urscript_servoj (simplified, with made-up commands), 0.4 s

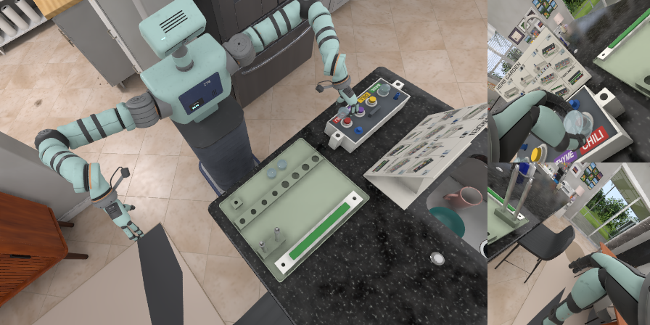R joints 113 116 -88 116 -113 84 -169, 415 -439 1190, 0 0 -100, 98 -18 0, 81, tips 13 -10 103, 18 89 104, 3 90 105. L joints 80 101 -77 112 92 -63 68, 490 412 1059, 0 -1 -100, -98 -19 0, 35, tips 13 -14 104, 21 -62 105, 5 -61 105. Torso joints 271. Base. Camera 795 -179 1904, -41 15 -90, 59 80 -13
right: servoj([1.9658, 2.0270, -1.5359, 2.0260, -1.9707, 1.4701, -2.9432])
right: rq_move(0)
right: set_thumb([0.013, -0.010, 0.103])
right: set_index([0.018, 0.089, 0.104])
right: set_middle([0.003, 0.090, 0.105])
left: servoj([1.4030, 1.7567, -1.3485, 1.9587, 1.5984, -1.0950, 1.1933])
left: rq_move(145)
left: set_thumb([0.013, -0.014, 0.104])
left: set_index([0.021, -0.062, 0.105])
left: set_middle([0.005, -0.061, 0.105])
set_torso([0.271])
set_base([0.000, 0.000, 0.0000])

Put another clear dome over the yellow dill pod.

left: servoj([1.3569, 1.7928, -1.3375, 1.6879, 1.7296, -1.0478, 0.9553])
left: rq_move(192)
left: set_thumb([0.014, -0.025, 0.103])
left: set_index([0.020, -0.055, 0.104])
left: set_middle([0.005, -0.055, 0.104])
set_base([0.000, 0.000, -0.0002])
